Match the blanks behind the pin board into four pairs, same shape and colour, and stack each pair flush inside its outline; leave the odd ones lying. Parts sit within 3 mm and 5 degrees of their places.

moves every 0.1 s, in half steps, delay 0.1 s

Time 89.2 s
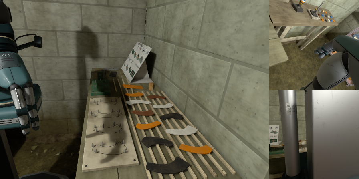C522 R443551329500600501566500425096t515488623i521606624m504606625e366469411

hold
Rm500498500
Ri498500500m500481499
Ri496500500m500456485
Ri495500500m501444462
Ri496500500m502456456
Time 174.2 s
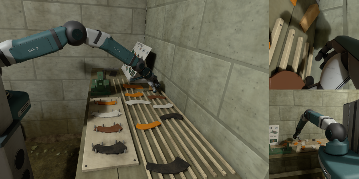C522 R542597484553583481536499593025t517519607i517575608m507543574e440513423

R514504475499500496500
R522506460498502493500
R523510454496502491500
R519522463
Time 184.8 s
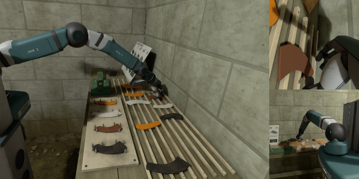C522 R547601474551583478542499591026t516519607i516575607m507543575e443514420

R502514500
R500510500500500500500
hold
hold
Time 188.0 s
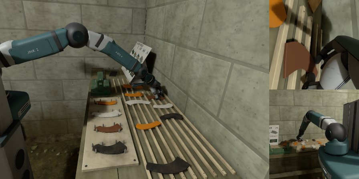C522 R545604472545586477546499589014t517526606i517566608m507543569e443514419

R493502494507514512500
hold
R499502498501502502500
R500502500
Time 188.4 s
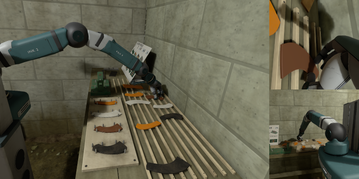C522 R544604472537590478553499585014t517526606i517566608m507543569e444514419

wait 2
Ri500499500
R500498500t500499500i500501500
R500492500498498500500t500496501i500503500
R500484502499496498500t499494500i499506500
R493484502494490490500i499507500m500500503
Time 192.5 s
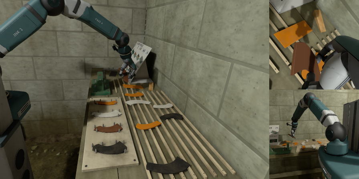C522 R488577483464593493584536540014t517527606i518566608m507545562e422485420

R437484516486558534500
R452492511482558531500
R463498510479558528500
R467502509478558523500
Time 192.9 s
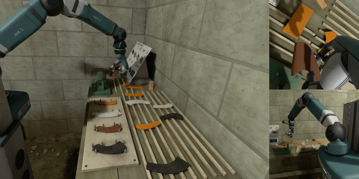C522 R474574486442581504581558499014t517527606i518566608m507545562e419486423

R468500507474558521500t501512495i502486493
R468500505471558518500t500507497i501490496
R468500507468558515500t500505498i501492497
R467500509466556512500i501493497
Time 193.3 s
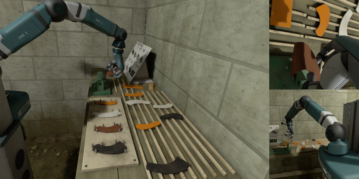C522 R467574488435574515563564456014t517527606i517566608m507545562e421491428

R467500509463554510500t500506497i502491496
R467500509459552507500t500508497i502489495
R468500507458552502500t500509496i502487494
R468500507455550499500t500511495i502486493
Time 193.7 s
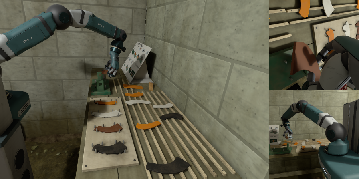C522 R460574490438576520535550421014t517527606i518567608m507545562e422499434

R468500507456546496500t501513495i503485493
R467502509457544490500i503484493
R470506507465540483500t501513495
R474516504476534482500t501512496i503486494
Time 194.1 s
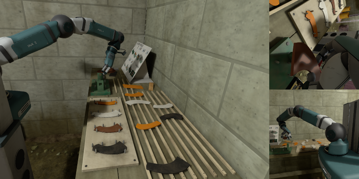C522 R454574492449585514507521402014t517527606i518566608m507545562e421508441

R483528502485522486500t500507497i501490496
R491536502489510495500t500504498i501493497
R498532501
R502518500498500501500
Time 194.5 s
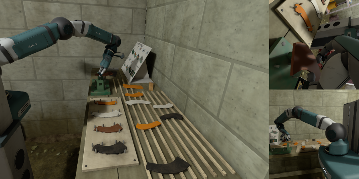C522 R451580492457590511495510401014t517527606i517567608m507545562e419510444

R500504498
hold
hold
B498500500
B491500500
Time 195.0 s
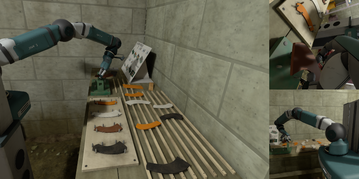C522 R451582492457590510495509401014t517527606i518567608m507545562e420512444

B482500500
B471500500
B462500500
B453500500
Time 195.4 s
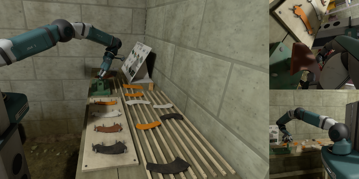C522 R452582486457590510495509401014t517527606i518567608m507545562e421512438

B446500500
B439500500
B435500500
B431500500
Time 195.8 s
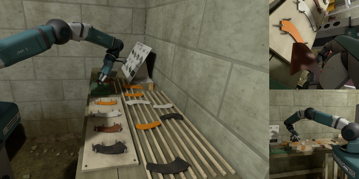C522 R457582464457590510495509401014t517527606i518567608m507545562e426512417

B429500500
B427500499
B428500499
B430500499
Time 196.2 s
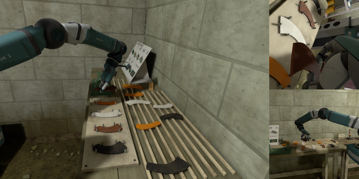C522 R463582436457590511495509401014t517527606i518567608m507545562e432512388

B434500500
B439500500
B445500500
R500500502 B452500500
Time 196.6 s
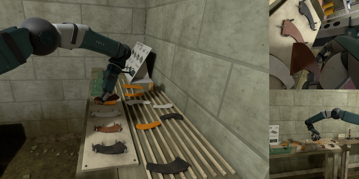C522 R470582408457590511495509401014t517527606i518567608m507545562e438512361

B460500500
B469500500
B479500500
B489500500
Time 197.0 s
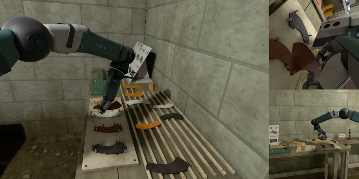C522 R473582391457590511495509401014t517527606i518567608m507545562e442512344

hold
hold
hold
hold
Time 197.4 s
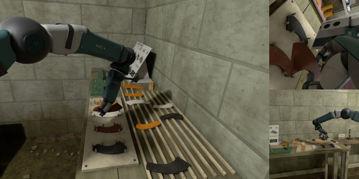C522 R474582389457590511495509401014t517527606i518567608m507545562e443512341

R500502500
R500516498495500503500
R503532497490502506500
R503544495
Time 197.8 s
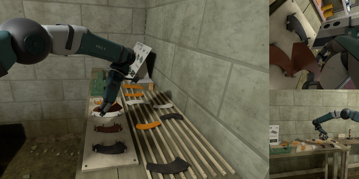C522 R474583389456589510495508400014t517527606i518567608m507545562e443513342

R503548495495502503500
R501548496496502501500
R500546500496502501500
R500542500498500501500
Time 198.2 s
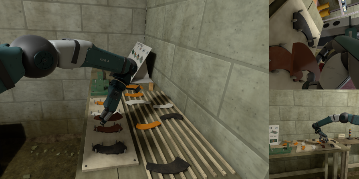C522 R474592387454589506493503400014t517527606i518567608m507545562e445522343

R500536500498500501500
R500530500498500501500
R500524500498500501500
R500518500
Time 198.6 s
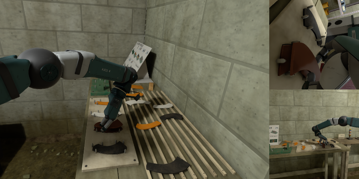C522 R474600387453588504493501400014t517527606i518567608m507545562e446529345

R500514500
hold
R500506500t500505498i501490495
Rt501507498i502488494
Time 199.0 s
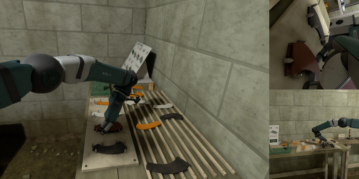C522 R474603387453588504493500400014t516527605i518567608m507545562e446531345

Rt501508498i502486494
Rt502507498i502489495
Rt501502500i501496499
Rt500499500i500501500
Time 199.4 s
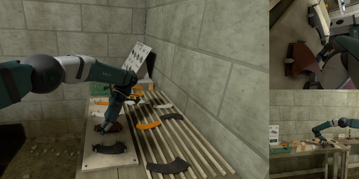C522 R474603387453588504493501400014t515528605i517567608m507545562e446532345

Rt500496501i500503500
Rt499495500i499504499
hold
Rt500497501
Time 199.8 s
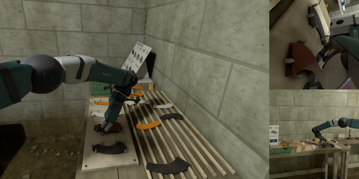C522 R474603387453588504493501400017t515525605i517570608m507545562e446532345

Rm500500501
R500498500i500501501
R500486500i500501501
R500474500502500499500t501500500m500499502
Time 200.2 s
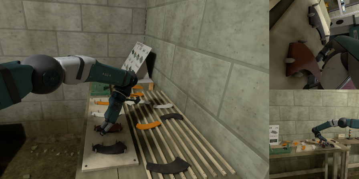C522 R474603387453588504493500400021t515523605i517572608m507545563e446532345

R500464500m500499505
R499462498502500499500t502499501m500500506
R498476500502500499500m500500506
R500490500m500500506
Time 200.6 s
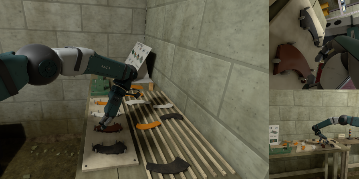C522 R474596387454589505493502400021t516522606i517573608m507544568e446526344

Ri500499499
Rm500499503
Rt499496500i499505499
R500496500508494502500t499495500
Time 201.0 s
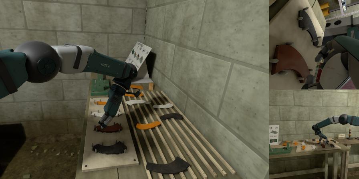C522 R474596387454589506493503400021t517522606i517572607m507544574e445524344

R500492500518486504500
R499486498527476508500
R499482498533470508500
R500478500539460507500
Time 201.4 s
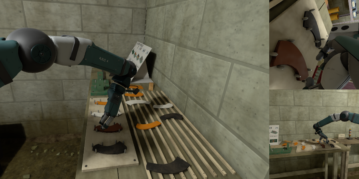C522 R474594387449585512505516401028t516517606i516578607m507543574e445517342

R500476500543454508500
R500478500544448506500
R500482500543446502500
R500486500541444500500
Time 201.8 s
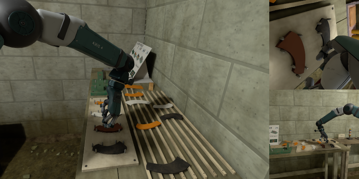C522 R474589388439578518534545418028t516517606i516578607m507543574e442502336

R500490500540442497500
R502494500536442494500
R502494500535442492500
R508496502531440489500
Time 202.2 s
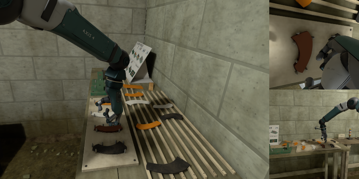C522 R474587387435575512563563454028t516517606i516578607m507543574e438492329

R518498504530440487500
R531504507529440482500
R539506509526440479500
R541506510522438477500
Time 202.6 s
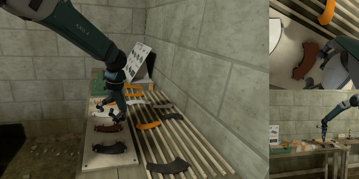C522 R479588388440580501580560499028t516517606i516578607m507543574e437486325

R543508510521438474500
R543510510517440471500
R543508510516442469500
R543508510512442466500
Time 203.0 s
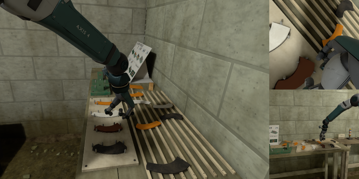C522 R488590390458590489580542542028t516517606i516578607m507543574e437485323

R541510508509442463500
R541510508507444461500
R541512510506444458500
R541512510502446455500
